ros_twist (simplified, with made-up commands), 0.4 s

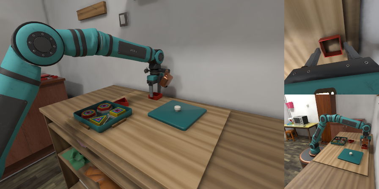R 939 -3 45, 0 0 -100, 99 11 0, 76. Base. Camera 304 -543 340, 65 68 -34, 71 -70 -5

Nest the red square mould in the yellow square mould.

twist: {linear: {x: 0.001, y: 0.000, z: -0.006}, angular: {x: 0.00, y: 0.00, z: 0.00}}
gripper: {position: 0.076}
cmd_vel: {linear: {x: 0.000, y: 0.000}, angular: {z: 0.000}}
